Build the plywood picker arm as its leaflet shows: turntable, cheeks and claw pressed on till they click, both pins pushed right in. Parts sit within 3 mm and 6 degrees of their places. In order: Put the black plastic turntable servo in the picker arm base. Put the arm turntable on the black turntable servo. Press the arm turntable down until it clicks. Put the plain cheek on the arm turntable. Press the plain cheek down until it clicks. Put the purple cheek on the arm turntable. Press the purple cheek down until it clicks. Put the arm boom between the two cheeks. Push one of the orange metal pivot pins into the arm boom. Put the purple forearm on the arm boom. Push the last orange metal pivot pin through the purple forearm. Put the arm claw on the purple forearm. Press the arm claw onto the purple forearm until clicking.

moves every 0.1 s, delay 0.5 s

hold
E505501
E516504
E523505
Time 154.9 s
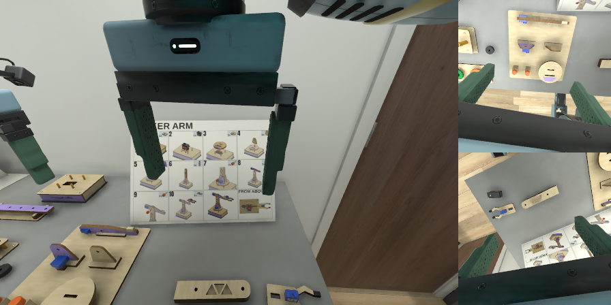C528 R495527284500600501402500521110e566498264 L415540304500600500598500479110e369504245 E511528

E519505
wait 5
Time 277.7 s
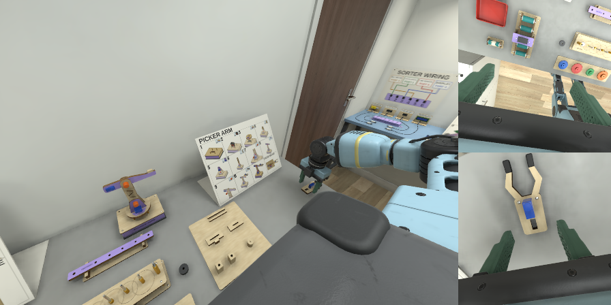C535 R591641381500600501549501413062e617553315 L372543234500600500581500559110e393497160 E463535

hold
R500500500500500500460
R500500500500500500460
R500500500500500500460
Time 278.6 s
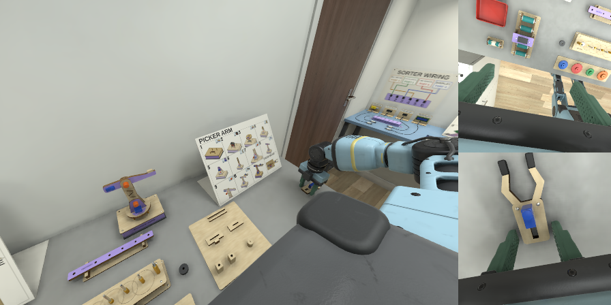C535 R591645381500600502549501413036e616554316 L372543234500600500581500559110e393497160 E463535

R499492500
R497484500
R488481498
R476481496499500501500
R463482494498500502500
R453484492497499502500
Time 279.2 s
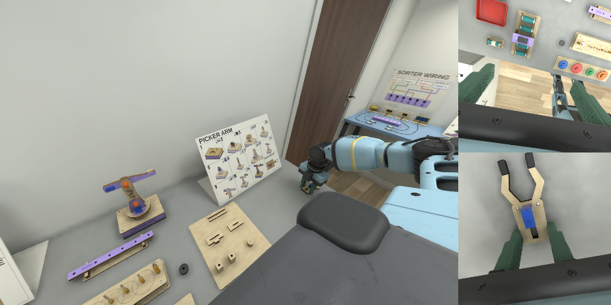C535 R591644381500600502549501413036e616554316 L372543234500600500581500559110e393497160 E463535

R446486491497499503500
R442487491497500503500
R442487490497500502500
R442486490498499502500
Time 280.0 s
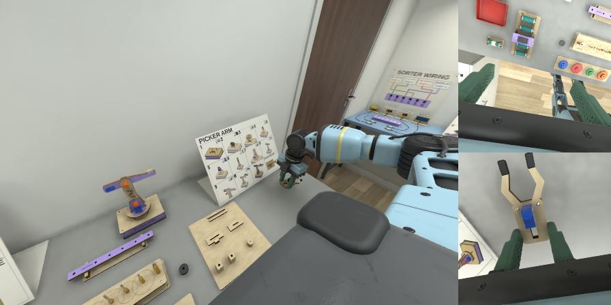C535 R553628375494600496550499413036e610556322 L372543234500600500581500559110e393497160 E463535

R445478489499499500500
R446477489
R447476488500498500500e460495517
R447476486
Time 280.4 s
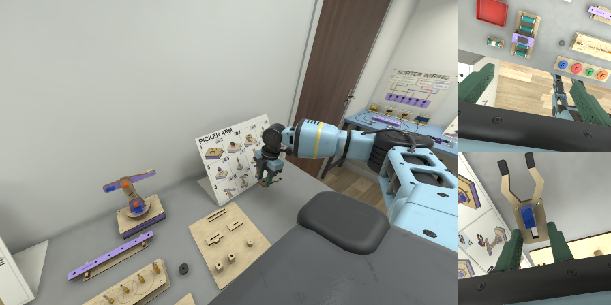C535 R528620370492599493551498414036e598557331 L371543234500600500581500559110e393497160 E463535

R447476486501499499500
R447477486501499499500
R447478485501499498500
R447478484502499498500e447488503
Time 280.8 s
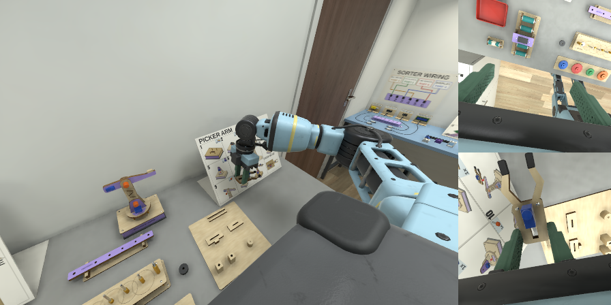C535 R506611366492599492552498415036e582557339 L372543234500600500581500559110e393497160 E463535

R447479484503499498500e448486499
R447480483503498498500e445486496
R447482482503499498500e444487491
R447481483503499498500e444486486
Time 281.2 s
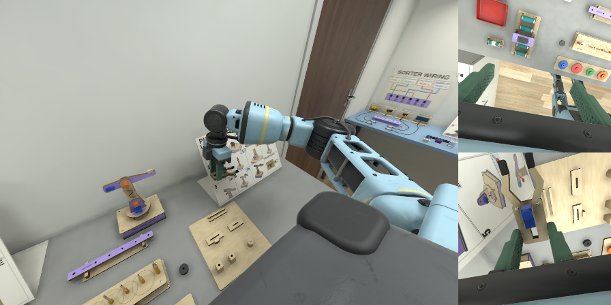C535 R480599358495600493554497416036e560554343 L372543234500600500581500559110e393497160 E463535

R449483486503499498500e445486481
R454490489503499498500
R468495497
R484504503
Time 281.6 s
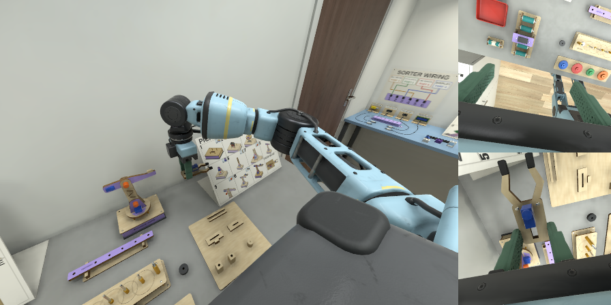C535 R459592352498600497555499416036e536548342 L372543234500600500581500559110e393497160 E463535

R495505504
R499502502
hold
hold
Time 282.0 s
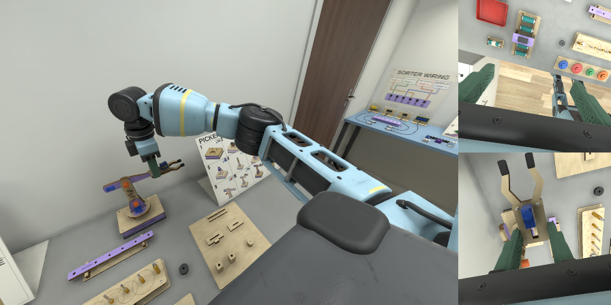C535 R439587348501600500556500417036e515544334 L372543234500600500581500559110e394497160 E463535

R497501505
R493502512
R489503517501499501500
R488504518
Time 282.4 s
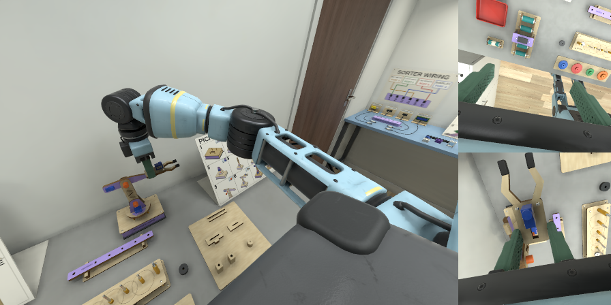C535 R438588348500600501556500417036e513544332 L371543234500600500581500559110e393497160 E463535

R490504515
R493504511
R496504506
R498504503
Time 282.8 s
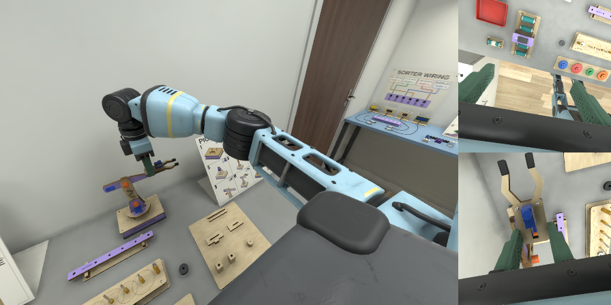C535 R435589353500600501557501418036e508544330 L371543234500600500581500559110e393497160 E463535

R499503501
R500503500
R500503500
R500503500
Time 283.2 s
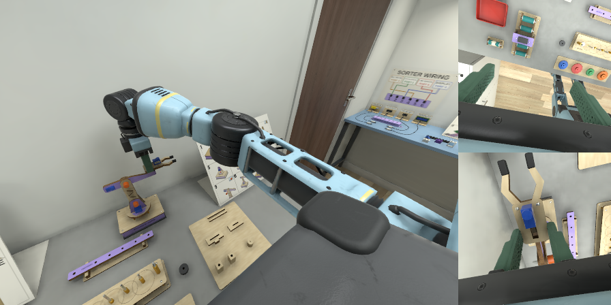C535 R432591358500600501557501418036e502544326 L372543234500600500581500559110e393497160 E463535

R500503500
R500503500
R500503500
R500503500
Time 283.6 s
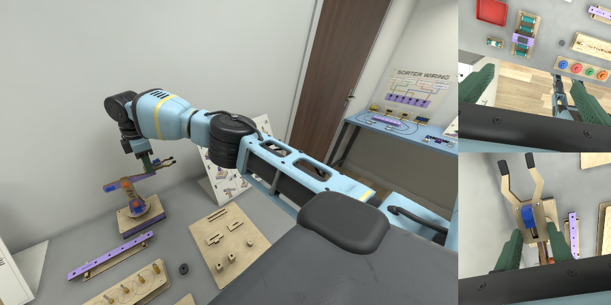C535 R432592358500600501557501418036e502545325 L371543234500600500581500559110e393497160 E463535

hold
R499502500
hold
hold
